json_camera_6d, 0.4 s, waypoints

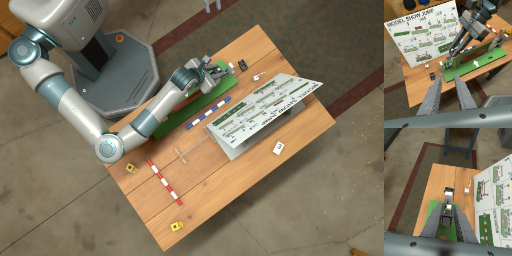R 104 -228 1331, 51 -26 82, 58 80 -11, 29. L 77 -442 1215, 20 71 67, -95 31 -5, 31. Base. Camera 2292, 1 -14 -99
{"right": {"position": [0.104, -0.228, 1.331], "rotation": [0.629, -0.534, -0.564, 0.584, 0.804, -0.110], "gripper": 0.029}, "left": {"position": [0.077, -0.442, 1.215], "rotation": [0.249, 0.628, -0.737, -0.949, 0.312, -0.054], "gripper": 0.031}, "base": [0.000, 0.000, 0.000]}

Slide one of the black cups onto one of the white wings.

{"right": {"position": [0.104, -0.226, 1.347], "rotation": [0.619, -0.541, -0.569, 0.587, 0.800, -0.122], "gripper": 0.000}, "left": {"position": [0.077, -0.442, 1.216], "rotation": [0.249, 0.628, -0.737, -0.948, 0.312, -0.054], "gripper": 0.031}, "base": [0.000, 0.001, 0.000]}
